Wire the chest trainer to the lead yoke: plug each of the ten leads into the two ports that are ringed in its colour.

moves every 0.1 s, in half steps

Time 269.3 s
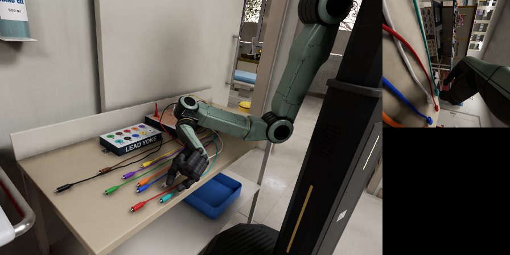C523 R498596376452557433576489436008t520537649i521575650m508552590r487548580e584576443

R500502500t500503500i500498500
R498510498t500506500i500495500
R497520495t500506500
R495522495t500502500i500499500
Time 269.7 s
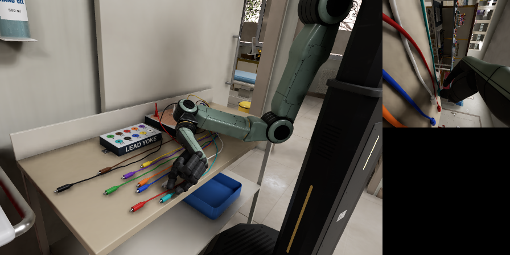C523 R498600375452557433576489436000t520543649i521571650m508552590r487548580e584576443

R497520497t500505499i501495499m500500499r500500499
R498516498t500501500i500499500m500501500r500500501
R500510500t500503499i500497499m500500499r500500499
R500504500t500499500i500501500m500500501r500500501
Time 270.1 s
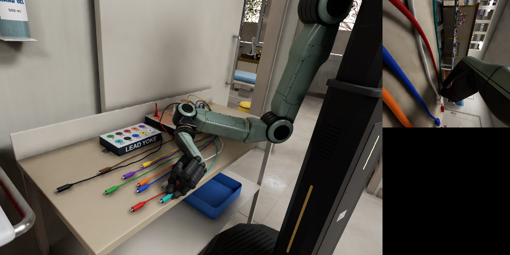C523 R497602375452557433576489436000t519545648i522568649m508553589r487548579e584576443

hold
Rt501498501i500501501
Rt502497501
Rt502494501i500503500
R498502498t502490501i499505500
R497502497t502490501i499505500
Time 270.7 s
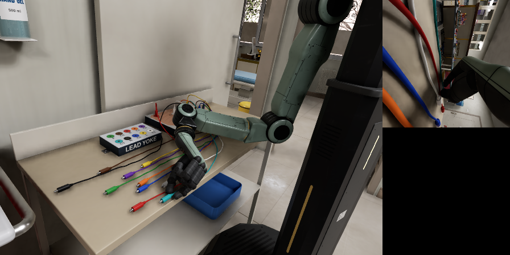C523 R497602375452557433576489436001t518542648i522572650m508553590r487548580e584576443

R493502494t503491501
R490502490t504493501
R487502485
R485504484r500500499
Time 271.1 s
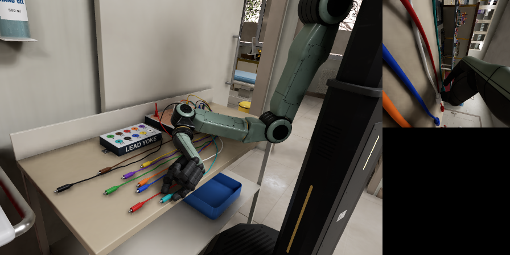C523 R496602373452557433576490436010t518535649i521574650m508553590r487548580e582576442

R489506487t505498500
R494508492t505499500
Rt506500501
R498508498500500498500
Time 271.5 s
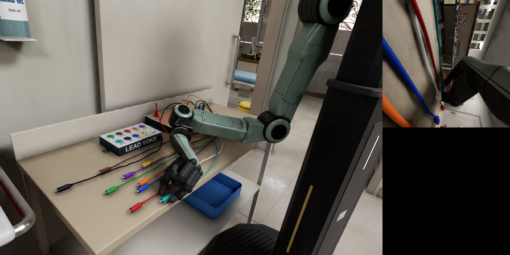C523 R494602371451556433576490436010t517535648i521574650m508553590r487548579e580576442

Rt507501501
hold
Rt505502500i500498500
R499508496t503506500i501495500
Rt502506500
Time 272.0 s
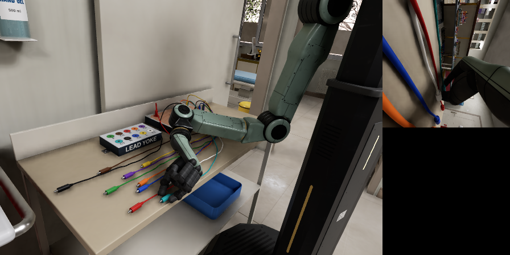C523 R494603371451557434576490436005t516538649i521571650m508553590r487548579e580576442

Rt503506500i501495500
Rt503506500i500495500
Rt504507500i501494500
Rt504504499i501497499m500500499
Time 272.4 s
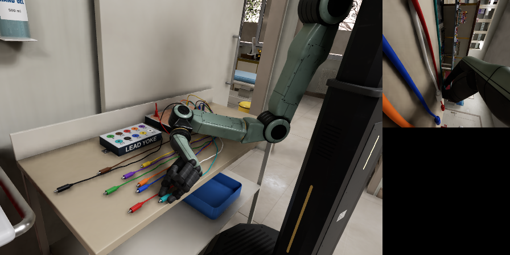C523 R494603371451557433576490436001t516541649i521568651m508553590r487548579e580576442

Rt504508497i501493497m500500497r500500498
Rt505512496i502489495m500499496r500500496
Rt505513496i502488495m500500496
Ri502488496m500500496r500500496
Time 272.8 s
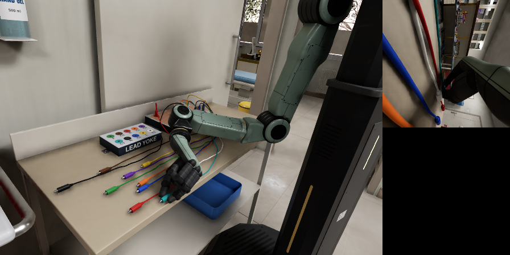C523 R494603371452557433576490436000t516542648i522568650m508552585r487548576e580576442

Rm500500496r500500497
Rm500500496r500500497
Rm500500496r500501497
hold
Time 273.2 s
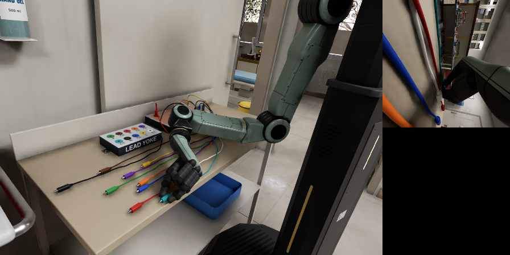C523 R494603371452557433576490436000t516542648i522568650m508553581r487549572e580576442

Rm500500496r500501497
hold
Rm500501497r500501497
hold
R500502500t504514496i502486495r500502499
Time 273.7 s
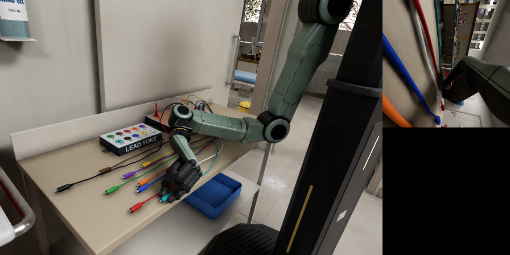C523 R494603371452557433576490436000t516542648i522568650m508554576r486550568e580576442

R502494502t505516495i503484494
R503484505502502498500t505517495
R502470509505508497500t504515496i502486495
R503456513505516495500t503510497i501491497r500500499
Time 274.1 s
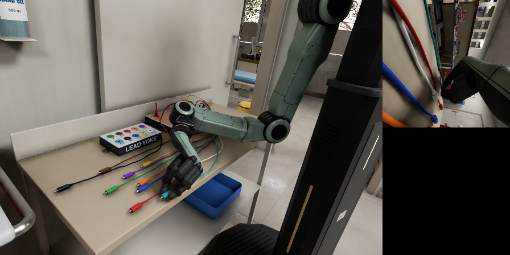C523 R494599372451559436574490434000t517542648i522567650m508554576r486552568e581576442

R499444520510532490500t503508498i501493498
R496438528516546485500
R492442527515554481500
R490454524513554478500i501491497r500500501
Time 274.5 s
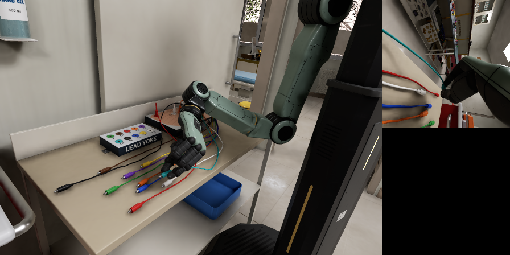C523 R493589378442568456553491416000t517542649i522568650m508554576r486552567e587577443

R486460526511554478500i501492497
R484466525509554478500t502508498
R482470525506554475500
R482470527504556474500
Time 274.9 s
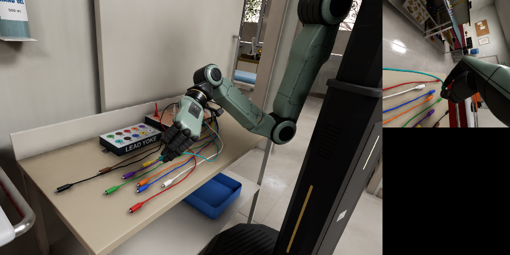C523 R490580386445583490507493401000t517541649i522568650m508554576r486552568e585576441

R480474526501556476500
R477476528498554475500t502510498i501492498
R475476529493554476500t502511497i502490497
R472478531493554476500t501509497i501492497
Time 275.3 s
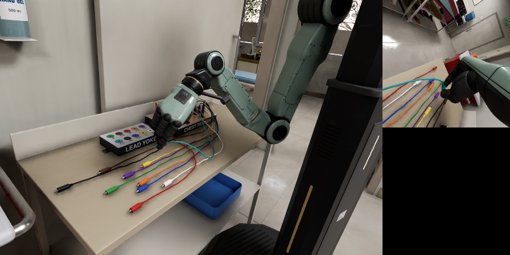C523 R485575393462592508464494407000t517542649i522568650m508554576r486552568e578575438

R472482531491554477500t502511497i502490497
R470484532488554479500t502513496i501488496
R470486534486554480500t503514496i502487496
R469486536484554482500t503512497i502488496
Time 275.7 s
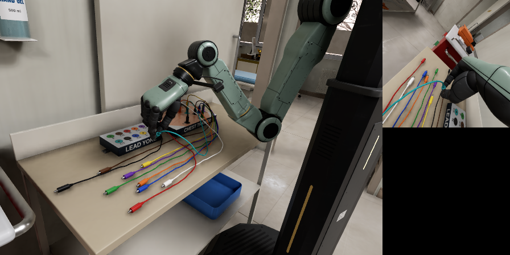C523 R480571400483598511428496430000t516542649i522567650m508554576r486552568e569573436

R469490538481556483500t503511497i502490497
R467492538481554485500t502509497i501492497r500500499
R467494538480554487500
R467494538478554491500
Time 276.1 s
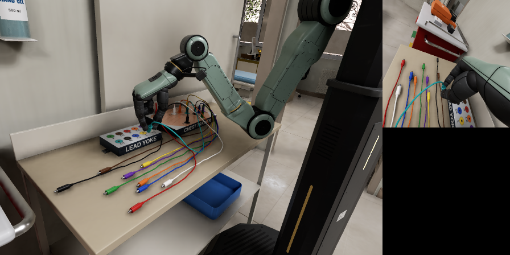C523 R474570407497600501408498462000t516541648i522567650m508554576r486552567e563571437

R466496539477554495500t503511497i502490497
R466498539476554497500t503513496i502489496
R468502540476554499500t503514496i502487495
R468504540477554501500t503516496i502486495
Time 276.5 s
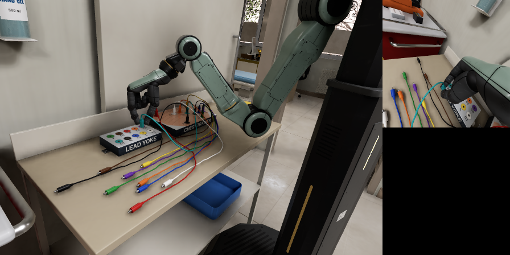C523 R465569416498598480400499509000t516541648i522567650m508554576r486552567e561570439

R468508540477556503500t503518495i502484494
R471514536476554507500
R473520537477554509500
R475524535479556512500i503484494
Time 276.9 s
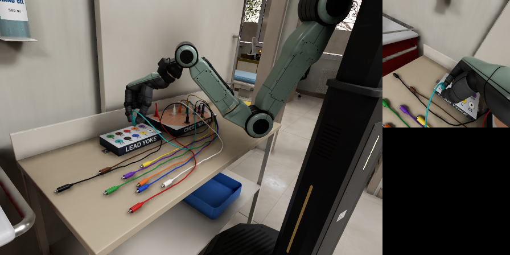C523 R459571423485593467410501544000t516542648i522567650m508554576r486552567e565572441

R476534533480556514500
R476542532482552514500
R482542525487542513500
R488538516491530510500
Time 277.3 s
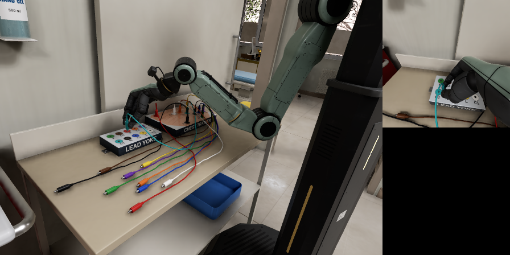C523 R452580432460585465437503578000t515542648i522567650m508554576r486552567e571574441

R494530509496520507500t505514496i502486495
R497524505499512506500t504509497i501491497m500501499
Rt504507498i501493498
R500504500500502500500t503508498
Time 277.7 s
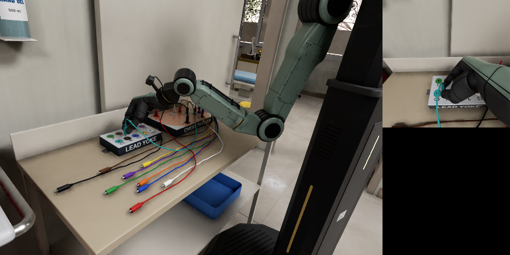C523 R450585433453582468446502584000t516542648i522567650m508555575r486552567e574574441

R500500500r500500501
Rm500499501
hold
hold
R486500491498500498500
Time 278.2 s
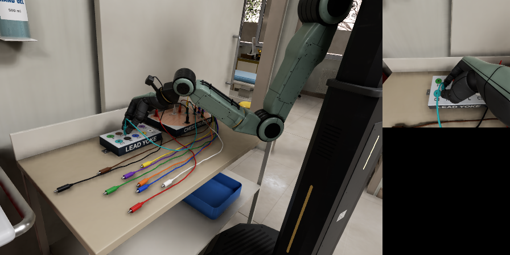C523 R450585433453582468446503584000t517542649i523568650m508554576r486552568e574574441

R473502482497500495500
R475504482
R484506488
R493508494
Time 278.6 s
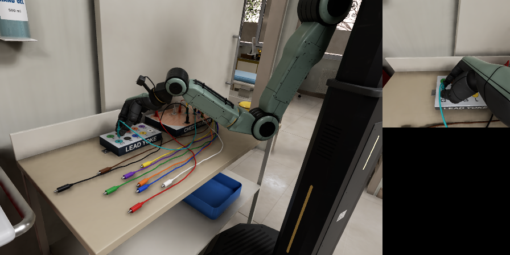C523 R446586430455583467446505584000t517542649i523568650m508554576r486552568e569573439

R498508500
R498510500
R498512500
R502512500
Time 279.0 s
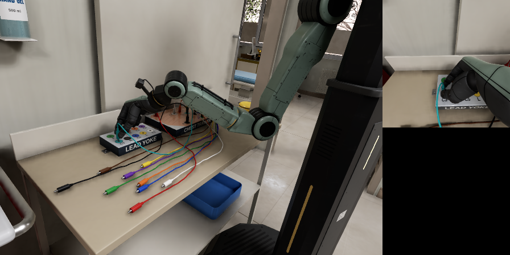C523 R445588429455583467446505584000t517542649i523568650m508554576r486552568e569573439

R504510501
R502506500
Rt503510497i501491497
Rt503512497i501489496
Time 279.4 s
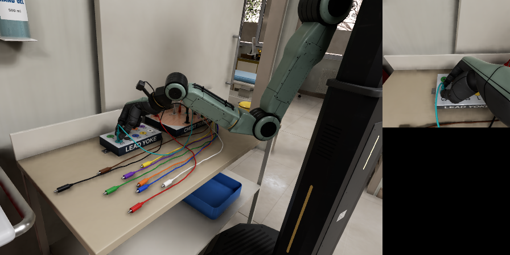C523 R445589430455583467446505584000t517542649i523568650m508554576r486552568e570573439

Rt503513496i501488495
Rt503515496i502486495
Rt504518494i503484494
R500504502t504523492i503479492
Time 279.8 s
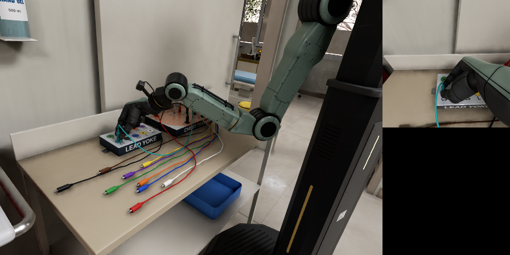C523 R445589430455583467446505584000t517542649i523567650m508554576r486552568e570573439

R500506502t504523492i503478491
R502508502
R502508500
R500508500
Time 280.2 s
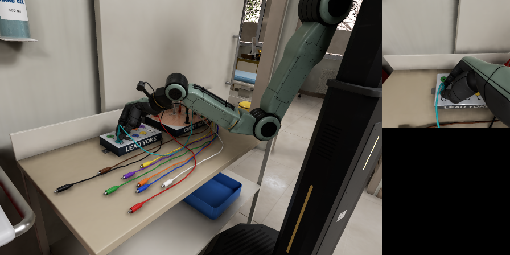C523 R445590430455583467446505584000t516542648i522566650m508554576r486552568e570573440

hold
hold
R500508500
R500510500t505528489i505474488
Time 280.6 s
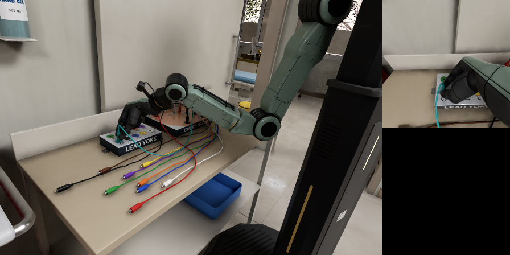C523 R445590430455583466446505584000t516542648i522566650m508554576r486552568e570573440

R500512500t505529489
R502514500t505529488i505473487
hold
hold
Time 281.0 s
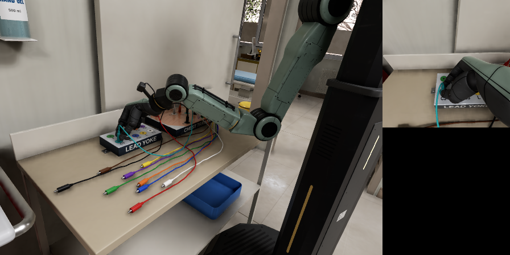C523 R446590430454582466446505584000t516543648i523566650m508554576r486552568e570573440

hold
R498504502t502515496i501486495
R498500502t500500501i499500500
R498500502t500499500i500501500
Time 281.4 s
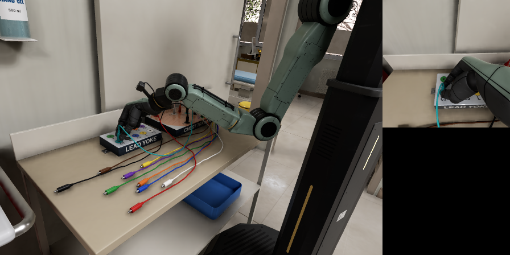C523 R445590430455583467446505584001t515540649i522567650m508554576r486552568e570573440

R498500502500498500500
R498500500502494502500t501500499i501501500
R500500498503490505500
R502498498505486505500t501499500i500502500
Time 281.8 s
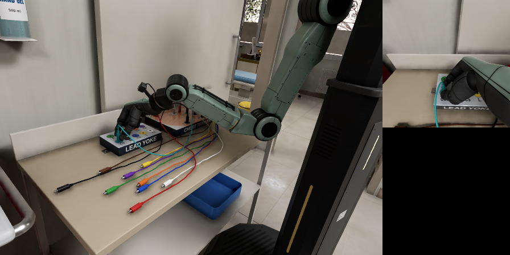C523 R445590430455582466442503582003t516540648i523569650m508554576r486552568e571574440

R502498498503488505500
R500500498501492504500t500499500
Rt500501500
Rt500501500
hold
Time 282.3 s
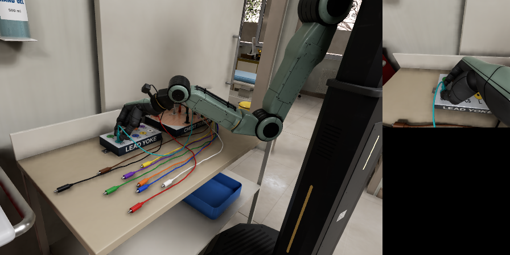C523 R445590430455582464437500578003t516540648i523570650m508554576r486552568e573574441

Rt503502500i499499500m500499513r500496512
Rt503505500i499496500
R498500498i499495500r500498509
Rt501504499i500495498
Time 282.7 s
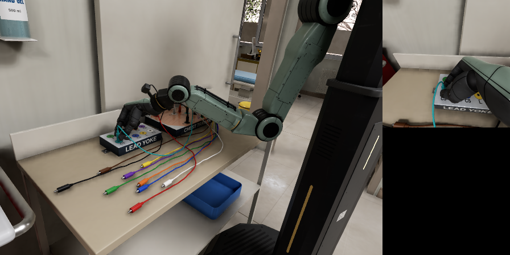C523 R445590429455582464437500578000t518541649i521569651m508552589r487548579e573574441

Rt502513495i502486494m500500498r500501498
Rt503522491i504478490m500500496r500500496
R500500500t503525491i504477490
R502502500i504477490m500500496r500500497
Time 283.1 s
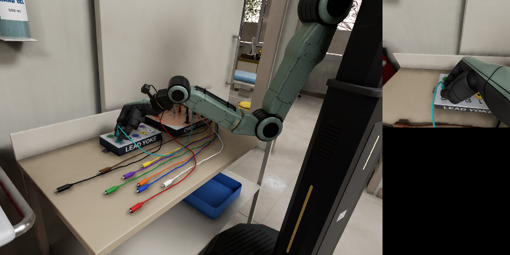C523 R445590429455582464437500578000t518543648i522568650m508553585r487548576e573574441

R502504500m500500496r500500497
Rm500500496r500500497
Rm500500496r500501497
Rm500500496r500501497
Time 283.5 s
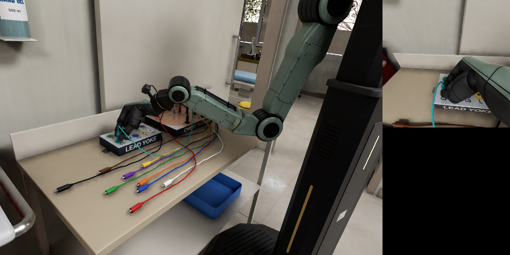C523 R445590429455582464437500578000t518543648i522568650m508553580r487549572e573574441

hold
Rt504527489i505473488m500501497r500501497
R500510502t505533485i506467483
R499516504t505534485m500501498r500501498
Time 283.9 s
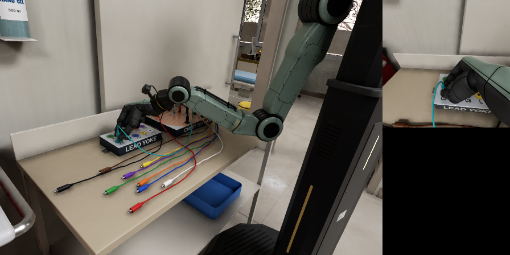C523 R445590429455581464437500578000t518543648i522568650m508554576r487550568e573574441

R502518502t505534484i507467482r500502499
R500520502i506466482
hold
R500512500
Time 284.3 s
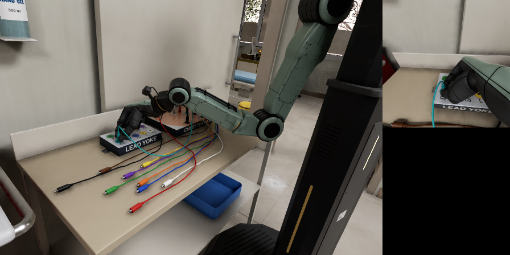C523 R445591430455581464437500578000t519544648i522567650m508554576r487552568e574574441

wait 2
R500514500
R502516500
R500518500
R498520498
